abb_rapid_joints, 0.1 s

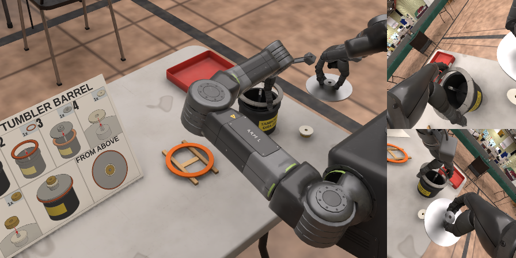R joints 139 81 -112 138 77 -71 51, 408 -271 173, 1 0 -100, 99 17 1, 26, tips 15 24 124, 24 65 125, 6 65 126, -10 43 56, -22 42 51. L joints 111 4 -98 87 67 -62 62, 539 -141 123, 2 -1 -100, -86 50 -2, 96, tips 16 26 115, 21 -120 116, 4 -121 117, -13 -118 115, -28 -109 99. Torso joints 164. Base. Camera -256 828 1062, 56 -50 -66, -66 -75 1
T_ROB_R: MoveAbsJ [138.8,80.6,-111.6,138.1,77.4,-71.2,50.6], vmax, fine, tool0;
T_ROB_R: g_MoveTo 25.9;
T_ROB_R: Set_thumb [15.1,24.2,124.3];
T_ROB_R: Set_index [24.0,65.3,125.5];
T_ROB_R: Set_middle [6.2,64.9,125.6];
T_ROB_R: Set_ring [-9.9,43.1,56.1];
T_ROB_R: Set_little [-21.7,41.5,50.7];
T_ROB_L: MoveAbsJ [111.4,3.6,-98.2,86.8,67.3,-61.6,62.2], vmax, fine, tool0;
T_ROB_L: g_MoveTo 96.0;
T_ROB_L: Set_thumb [15.7,26.2,115.2];
T_ROB_L: Set_index [21.4,-120.1,116.0];
T_ROB_L: Set_middle [3.9,-120.7,116.9];
T_ROB_L: Set_ring [-12.8,-118.2,114.9];
T_ROB_L: Set_little [-27.6,-109.4,98.8];
Set_torso [164.3];
Set_base [0.0,0.0,0.0];

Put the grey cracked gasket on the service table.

T_ROB_R: MoveAbsJ [138.9,80.4,-111.5,138.1,77.5,-71.2,50.6], vmax, fine, tool0;
T_ROB_R: g_MoveTo 11.2;
T_ROB_R: Set_thumb [16.2,41.5,120.2];
T_ROB_R: Set_index [22.3,55.4,122.5];
T_ROB_R: Set_middle [6.0,56.3,122.3];
T_ROB_R: Set_ring [-10.1,43.0,55.9];
T_ROB_R: Set_little [-21.4,41.5,50.6];
T_ROB_L: MoveAbsJ [114.6,7.6,-97.8,90.9,70.1,-62.1,61.5], vmax, fine, tool0;
T_ROB_L: Set_thumb [14.0,22.8,116.7];
T_ROB_L: Set_index [20.3,-112.1,119.7];
T_ROB_L: Set_middle [4.1,-115.4,118.8];
T_ROB_L: Set_ring [-12.0,-116.6,115.4];
T_ROB_L: Set_little [-27.8,-110.6,98.4];
Set_base [0.0,-0.1,0.0];
